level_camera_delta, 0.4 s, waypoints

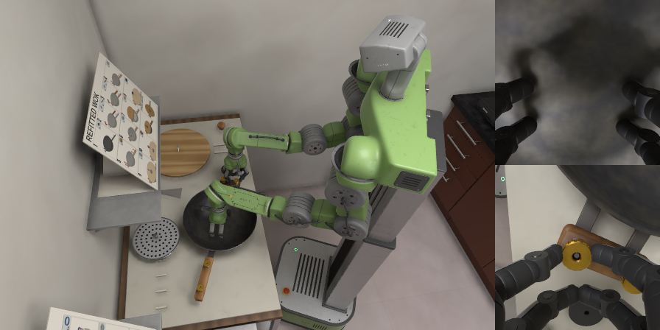R -24 1223 917, 0 100 -1, -97 0 -26, 18, tips 18 -17 147, 18 17 147, -18 7 143, -18 -5 143. L -85 1297 714, 0 100 0, 17 0 99, 70, tips 18 43 147, 18 -43 147, -18 -43 147, -18 43 147. Base. Camera 1327, 2 78 63, 100 -2 0

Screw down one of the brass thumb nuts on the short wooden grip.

R507502501500546500485t500515494i500478491m500491495r500510495 L502513499500500500501t500500500i500500500m500498501r500505502 B500499500
